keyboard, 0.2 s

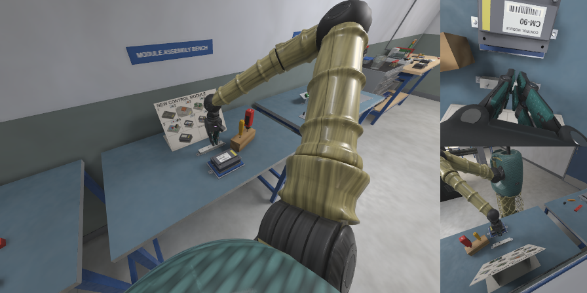R -37 555 662, -1 100 1, -91 -1 -41, 8. Base. Head -43 42. Camera 1514, 0 67 74, 100 0 0

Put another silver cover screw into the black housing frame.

> d34 r17 s24 q2 x8
